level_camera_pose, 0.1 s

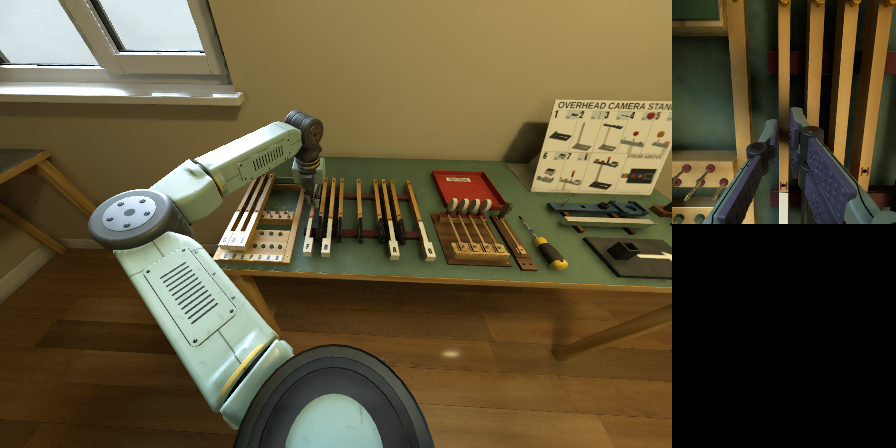R -73 471 554, 1 99 14, 100 0 -5, 10. Camera 518, 0 73 69, 100 0 0
R482618388501599514600500495010

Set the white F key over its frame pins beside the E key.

R482617388501599514600500495000
